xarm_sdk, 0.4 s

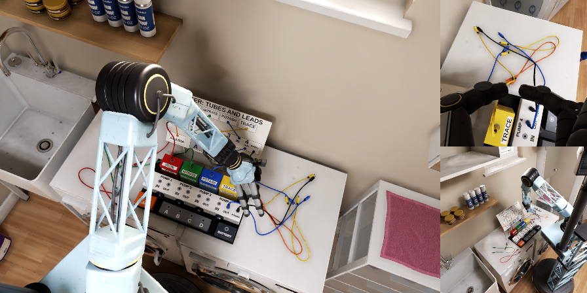R 672 -2 215, 29 -51 -81, -85 -53 3, 15, tips 0 -21 158, 30 125 157, 0 18 160, -30 121 160. Base. Camera 169 -161 1401, 39 27 -88, 64 -76 5
arm.set_servo_cartesian([671.8, -1.7, 214.9, 178.1, -35.5, -57.0])
arm.set_gripper_position(86)
arm.move_thumb(0.0, -20.7, 157.9)
arm.move_index(30.3, 124.7, 156.8)
arm.move_middle(0.0, 18.1, 159.8)
arm.move_ring(-30.3, 121.1, 160.2)
base.move(0.0, 0.0, 0.0)

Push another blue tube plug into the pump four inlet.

arm.set_servo_cartesian([702.2, -17.5, 192.5, 178.0, -27.7, -59.8])
arm.set_gripper_position(87)
arm.move_thumb(0.0, -19.8, 157.9)
arm.move_index(30.3, 124.8, 156.7)
arm.move_middle(0.0, 18.3, 159.6)
arm.move_ring(-30.3, 125.5, 155.9)
